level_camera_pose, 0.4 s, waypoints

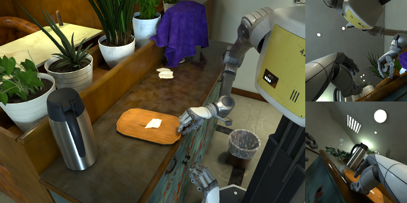R 121 724 722, -66 71 -25, -66 -71 -25, 8, tips 16 33 135, 17 67 135, 7 47 80, -11 43 71. L 148 749 528, -60 -11 79, -17 99 1, 38, tips 14 -24 134, 25 -78 136, 6 -77 136, -11 -78 131. Camera 1703, -1 61 79, 100 2 0
R530681431434571475434429475008t500500500i500500500m500500500r500500500 L537687382440489579483599501038t500500500i500500500m500500500r500500500

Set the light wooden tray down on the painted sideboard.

R541673433434571475434429475006t500501499i500501500 Lt499500500r500499500
